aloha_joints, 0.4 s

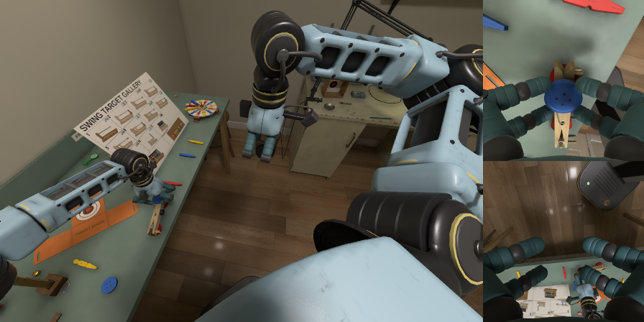R joints 126 70 -101 132 -66 99 113, 334 -233 317, 0 0 -100, -64 77 0, 35, tips 19 -26 110, 19 26 110, -19 26 110, -19 -26 110. L joints 77 14 -99 65 -97 74 -65, 533 56 36, 0 0 -100, -47 -88 0, 22, tips 19 19 108, 19 -19 108, -19 -20 109, -19 19 109. Torso joints 744. Base. Head -32 50. Camera 119 -42 620, 54 -34 -77, -53 -85 0
[1.342, 0.238, -1.731, 1.132, -1.685, 1.283, -1.128, 0.20, 0.019, 0.019, 0.108, 0.019, -0.019, 0.108, -0.019, -0.020, 0.109, -0.019, 0.019, 0.109, 2.197, 1.223, -1.758, 2.299, -1.143, 1.731, 1.965, 0.32, 0.019, -0.026, 0.110, 0.019, 0.026, 0.110, -0.019, 0.026, 0.110, -0.019, -0.026, 0.110, 0.744, 0.000, 0.000, 0.000, -0.556, 0.872]

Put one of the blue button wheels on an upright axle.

[1.349, 0.241, -1.728, 1.139, -1.682, 1.290, -1.126, 0.22, 0.019, 0.020, 0.108, 0.019, -0.020, 0.108, -0.019, -0.020, 0.108, -0.019, 0.020, 0.108, 2.197, 1.223, -1.758, 2.299, -1.143, 1.731, 1.965, 0.32, 0.019, -0.026, 0.109, 0.019, 0.026, 0.109, -0.019, 0.026, 0.110, -0.019, -0.027, 0.110, 0.744, 0.000, 0.000, 0.000, -0.555, 0.873]
